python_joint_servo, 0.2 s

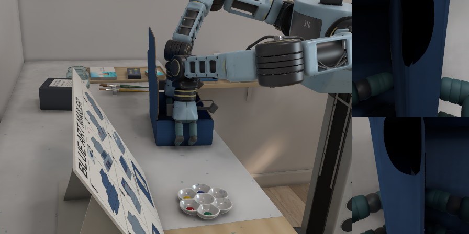R joints 107 16 -129 91 -75 65 155, 474 -102 -4, 1 -14 -99, 0 99 -14, 18, tips 19 -15 111, 19 19 107, -19 20 107, -19 -12 111. L joints 89 31 -105 95 -98 86 155, 470 153 -3, 0 22 -98, -1 98 22, 8, tips 19 2 108, 19 -22 106, -19 -21 106, -19 3 109. Torso joints 638. Base. Camera 623 1107 486, -12 -92 -38, -99 11 5
right.servo_j([1.872, 0.283, -2.247, 1.584, -1.310, 1.131, 2.709])
right.gripper.move(0.018)
right.move_thumb(0.019, -0.015, 0.111)
right.move_index(0.019, 0.019, 0.107)
right.move_middle(-0.019, 0.020, 0.107)
right.move_ring(-0.019, -0.012, 0.111)
left.servo_j([1.549, 0.545, -1.831, 1.653, -1.707, 1.503, 2.711])
left.gripper.move(0.008)
left.move_thumb(0.019, 0.002, 0.108)
left.move_index(0.019, -0.022, 0.106)
left.move_middle(-0.019, -0.021, 0.106)
left.move_ring(-0.019, 0.003, 0.109)
torso.move(0.638)
base.move(0.000, 0.000, 0.000)

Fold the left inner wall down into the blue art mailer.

right.servo_j([1.873, 0.267, -2.250, 1.577, -1.309, 1.148, 2.713])
right.gripper.move(0.040)
right.move_thumb(0.019, -0.028, 0.112)
right.move_index(0.019, 0.029, 0.113)
right.move_middle(-0.019, 0.029, 0.113)
right.move_ring(-0.019, -0.028, 0.112)
left.servo_j([1.550, 0.536, -1.838, 1.647, -1.710, 1.517, 2.714])
left.gripper.move(0.027)
left.move_thumb(0.020, 0.018, 0.108)
left.move_index(0.019, -0.032, 0.115)
left.move_middle(-0.019, -0.031, 0.115)
left.move_ring(-0.019, 0.019, 0.109)
torso.move(0.636)
